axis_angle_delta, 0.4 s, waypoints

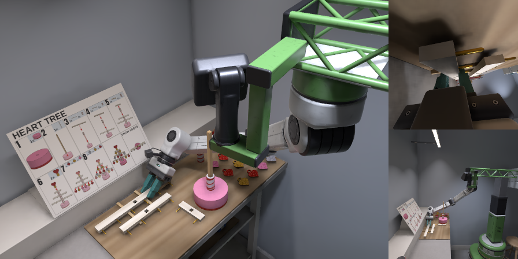R 883 22 32, 10 74 -67, -99 14 0, 25. Base. Camera 169 640 962, 50 -64 -58, -81 -59 -4

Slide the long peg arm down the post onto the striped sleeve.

position: -4.6 -5.0 12.2; gripper: 0.0
